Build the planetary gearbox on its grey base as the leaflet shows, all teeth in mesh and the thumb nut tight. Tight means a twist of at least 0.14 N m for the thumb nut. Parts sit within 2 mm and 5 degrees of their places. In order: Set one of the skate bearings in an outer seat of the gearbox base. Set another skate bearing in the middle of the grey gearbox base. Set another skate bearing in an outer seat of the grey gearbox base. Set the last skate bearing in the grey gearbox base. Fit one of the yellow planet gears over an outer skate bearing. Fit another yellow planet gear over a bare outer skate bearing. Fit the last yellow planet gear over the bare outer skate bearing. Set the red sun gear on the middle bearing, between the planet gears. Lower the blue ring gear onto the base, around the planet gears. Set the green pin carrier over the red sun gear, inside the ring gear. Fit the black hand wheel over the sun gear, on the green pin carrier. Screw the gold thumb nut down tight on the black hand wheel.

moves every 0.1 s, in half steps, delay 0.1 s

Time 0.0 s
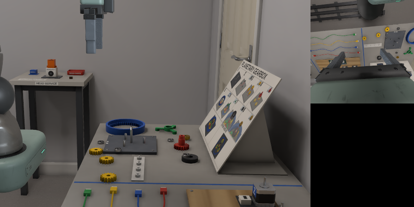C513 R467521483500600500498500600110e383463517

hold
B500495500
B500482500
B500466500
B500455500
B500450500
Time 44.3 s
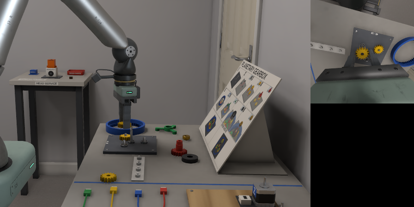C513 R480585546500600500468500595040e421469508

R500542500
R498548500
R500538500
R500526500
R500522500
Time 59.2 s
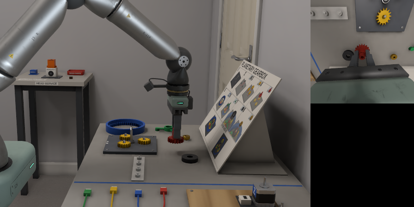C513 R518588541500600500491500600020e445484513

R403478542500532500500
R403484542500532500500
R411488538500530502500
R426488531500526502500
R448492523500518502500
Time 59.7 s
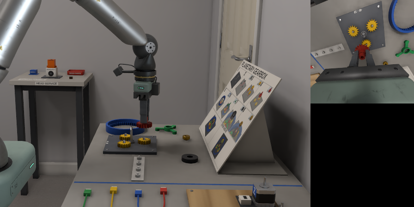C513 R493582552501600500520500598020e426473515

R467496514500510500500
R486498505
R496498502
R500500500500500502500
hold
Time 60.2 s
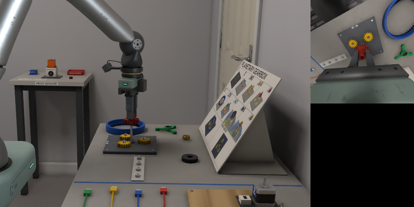C513 R484580555500600500529500596020e421471515

hold
R500510500
R500520502
R502520502
R500520500
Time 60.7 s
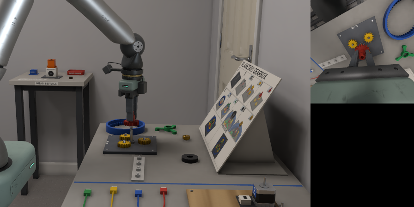C513 R484583555500600500529500596020e422472515

R500528498
R500538500
R500540500
R500536500
R500528500
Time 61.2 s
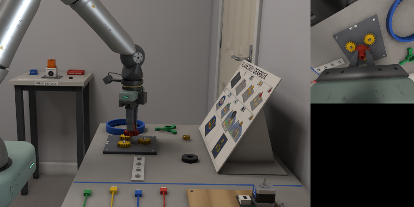C513 R485591555500600500529500596020e426474518

R500520500
R500516500
R500514500
R500508500
hold
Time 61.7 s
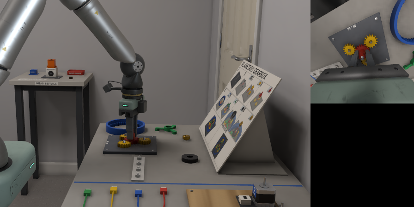C513 R485597555500600500529500596020e429476520

hold
R500502500500500500510
hold
hold
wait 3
R500486500
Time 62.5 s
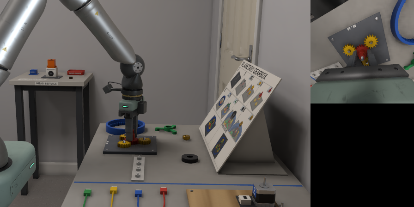C513 R484598555500600500529500596030e430476520

R500472502
R500452504
R497440508500498500500
R490454527500492500500
R484480553500484500496
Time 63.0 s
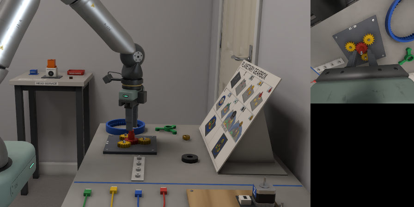C513 R484588556500600500528500596030e425473517

R479504571500476500500
R477518581500472500497
R477524577500474500500
R480520565500478500500
R487514545500484500500
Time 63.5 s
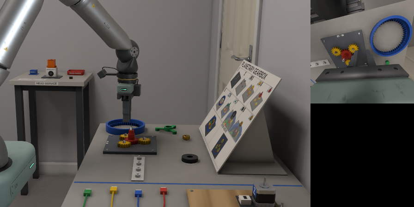C513 R479589575500600500507500600023e426476525

R492510528500490500500
R495504512
hold
R500500500
hold
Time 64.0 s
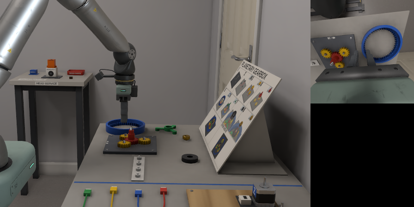C513 R476591582500600500499500600023e427478528

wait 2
R500510500500498500500
R500522500
R502534502
R502540502
R500534500
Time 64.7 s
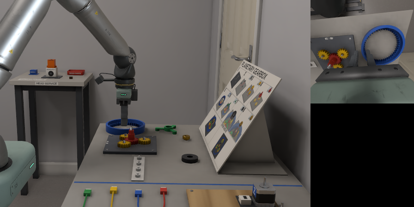C513 R476595582500600500498500600023e429480530

R500520500
R500508500
hold
R500500500
R500500500500500500477
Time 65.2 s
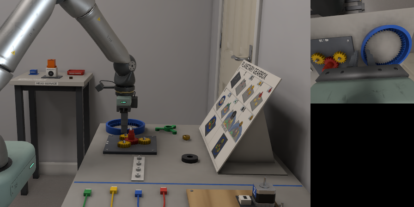C513 R476600582500600500498500600023e431482532

hold
R500500500
hold
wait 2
R500488500
R500470498
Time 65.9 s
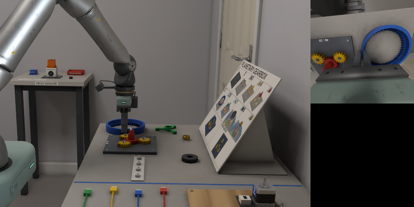C513 R476600582500600500498500600007e431482532

R503446490
R505430478
R509436451
R515454425500498500500
R518472409
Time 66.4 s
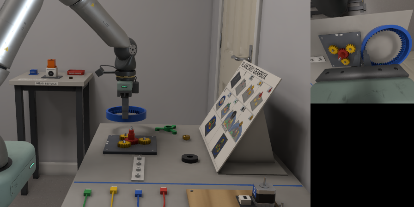C513 R478585574500600500497500600007e425475524

R520484405500498500500
R520486405500498500500
R518486407500496500500
R516488417
R515492429
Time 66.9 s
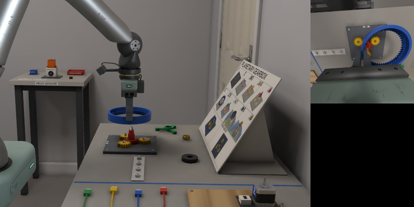C513 R483580548500600500495500600007e420470511

R509494451
R506496472
R503498488
hold
hold
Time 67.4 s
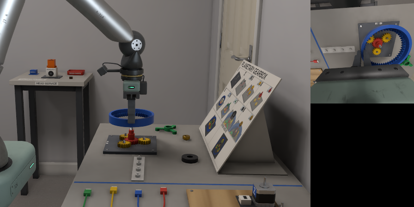C513 R485579538500600500495500600007e419468506

hold
R500510500
R500526500
R500546500
R500558502
R502554502502498500500
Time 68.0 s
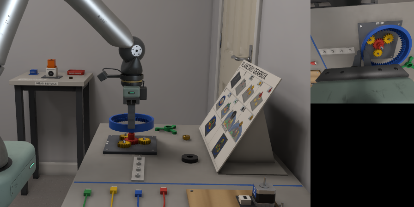C513 R485585538500600500495500600007e422470508

R500540500
R498528500
R500520500
R500518500
R500514500
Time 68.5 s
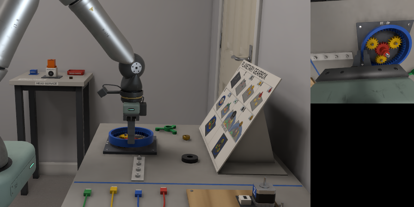C513 R485596538500600500494500600007e428473511

R500508500
R500502500
hold
hold
R500502500500500500510
R500502500500500500509
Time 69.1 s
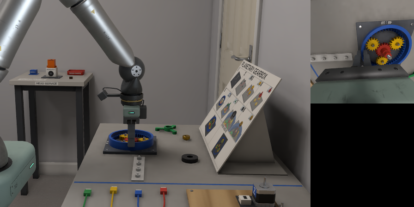C513 R485598538500600500494500600007e429473511

hold
hold
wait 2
R500488500
R502472502
R505450512
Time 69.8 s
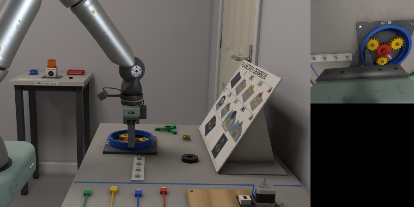C513 R485597538500600500494500600016e429473511

R514438527500500500506
R525454552
R537476575500500500506
R542494587
R542502589500500500506
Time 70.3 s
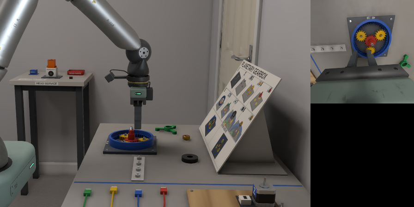C513 R491585549500600500494500600028e428473513

R544506589
R544506587500498500505
R544506587
R544506587500500498506
R542506587
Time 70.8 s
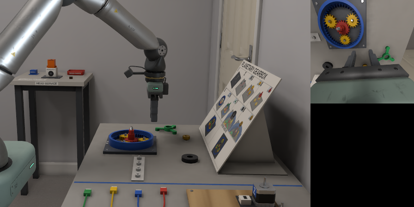C513 R503586574499600500493500600039e439485527

R542504585502500500504
R539504577
R532504564
R521502544500498498500
R512502525
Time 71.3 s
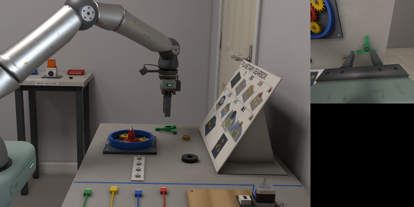C513 R514587596499600500493500600049e449501540

R505500512
hold
hold
hold
hold
R500514500
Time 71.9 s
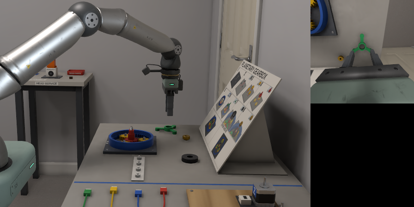C513 R516588599500600500492500600049e450504542

R500528500
R500546500
R500554500
R500546500
R500528500
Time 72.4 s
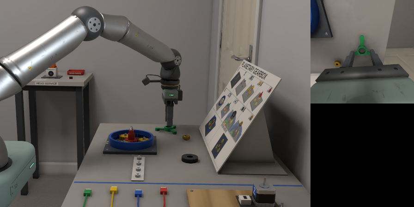C513 R516598599500600500492500600049e452507543

R500514500
hold
hold
R500498500500500500460
R500498500500500500460
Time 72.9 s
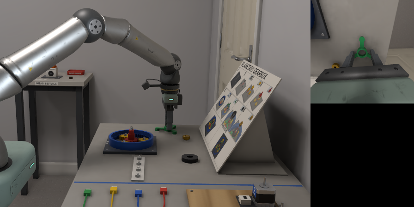C513 R516601599500600500492500600049e452509544

R500500500500500500460
hold
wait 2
R500484500
R498466496500502500500
R487444481500510500500
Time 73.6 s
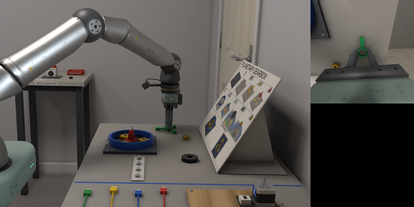C513 R516600599500600500492500600032e452508544

R474434462500518500500
R456444439500536500500
R445468420500554502500
R438480414500560502500
R438484412498560500500
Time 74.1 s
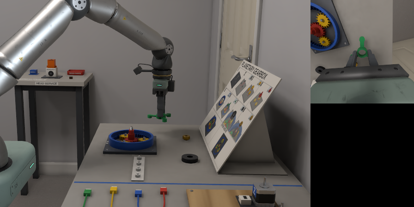C513 R506586586500600501520499598032e441491535

R438484412498560500500
R440484414500558502500
R443486422500554502500
R452488433500546500500
R467492454498532500500
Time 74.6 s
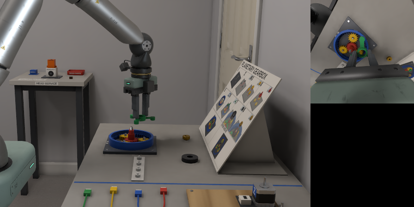C513 R490582562500600501570499571032e424474522

R480494473498520502500
R491498487500510502500
hold
hold
hold
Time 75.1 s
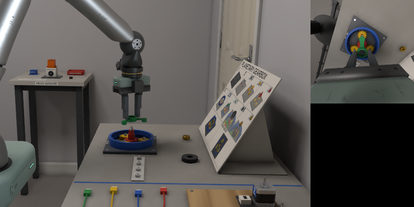C513 R484580555500600500582500558032e419471518

hold
R500512500
R500526500
R500538500
R500542500
R500534500
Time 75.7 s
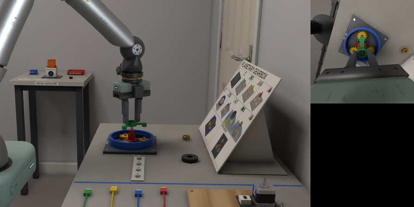C513 R484585555500600500582500558032e421472520

R500522500
R500518500
R500520500
R500518500
R500514500
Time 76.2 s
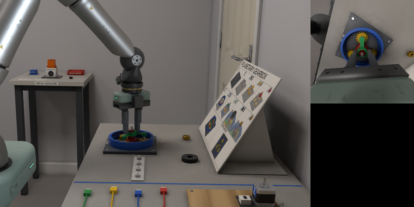C513 R484593555500600500581500558032e425475522

R500508500
hold
hold
R500502500500500500511
hold
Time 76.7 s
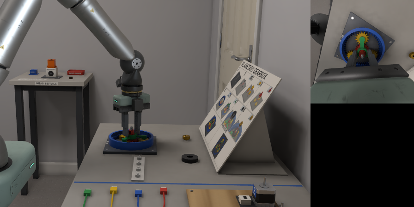C513 R484595555500600500581500558033e425475523

hold
hold
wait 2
R500486500
R502472500
R508454495
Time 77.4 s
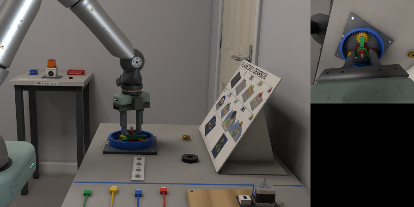C513 R484593555500600500581500558043e425475523

R519446487500496500503
R538464474500482500500
R557490462498466500505
R571506453498458500500
R580512449500456500504
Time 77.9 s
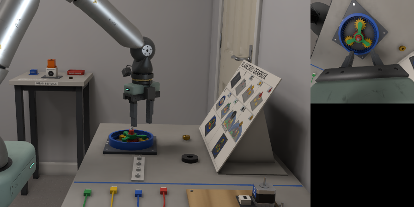C513 R495584548500600500570500572051e426474518

R582516445500454500500
R582516445500454500505e557528488
R582514447500454500500e557530486
R580514449500454498500e555532480
R569512453500460498500
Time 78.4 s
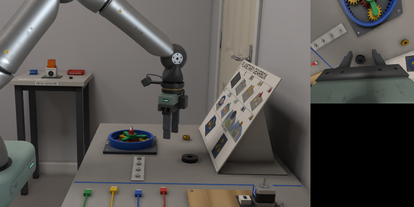C513 R518588533500600500532500595060e442481515

R557510462500466500504
R540508475500476500500
R525506484500486500500
hold
R504500498
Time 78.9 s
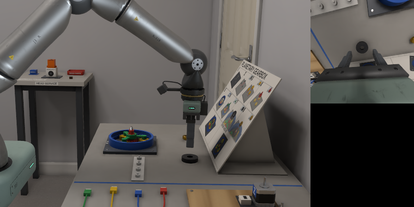C513 R529591525499600500508500600064e452488510

R500498500
hold
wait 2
R500514500
R500528500
R500544500
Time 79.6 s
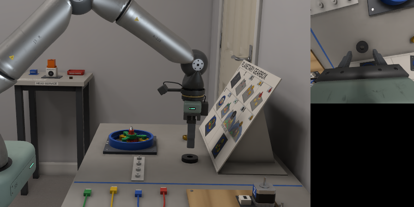C513 R530592525500600500509500600064e453489510

R500552500
R500546500
R500528500
R500512500
hold
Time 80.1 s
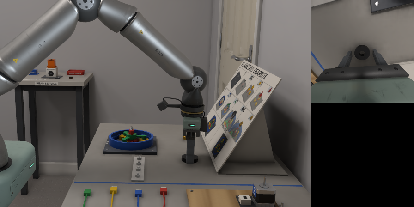C513 R530603525500600500509500600064e457493511

hold
R500500500500500498460
R500500500500500498460
R500500500500500500460
R500500500500500500490
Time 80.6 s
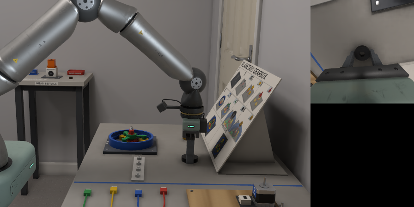C513 R530603525500600500509500600047e457493511

R500500500500500500490
R500500500500500500490
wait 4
R500484500
R496466502
R481446513
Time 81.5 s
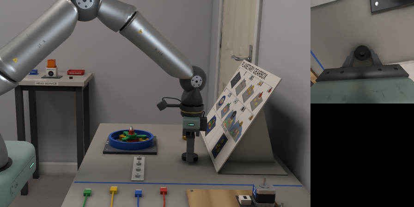C513 R529601525500600500509500600047e456492511

R460436525500498502500
R437448542500496500500
R420470553500496500500
R412480558500496502500
R410484558500494502500
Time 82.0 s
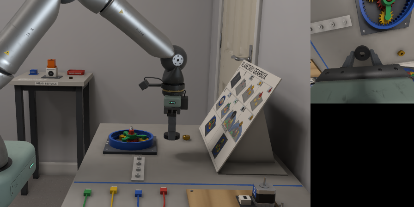C513 R514588536501600500506500600047e443481512

R410486560500494500500
R412486560500496500500
R420486553500496502500
R433488544500496502500
R452492531
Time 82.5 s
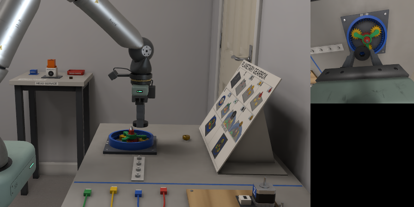C513 R490584551500600500501500600047e427473515

R471496520500498500500
R487498509
hold
hold
hold
hold
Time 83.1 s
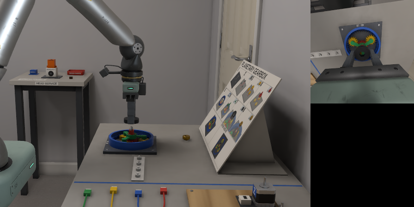C513 R484583555500600500500500600047e423472515

R500510500
R500522500
R500528500
R500528500
R500524500
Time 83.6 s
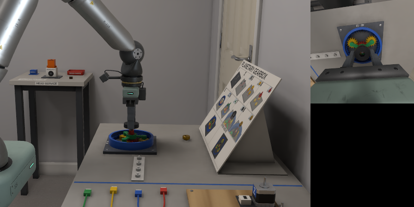C513 R484588555500600500500500600047e425473516

R500518500
R500516500
R500514500
R500508500
hold
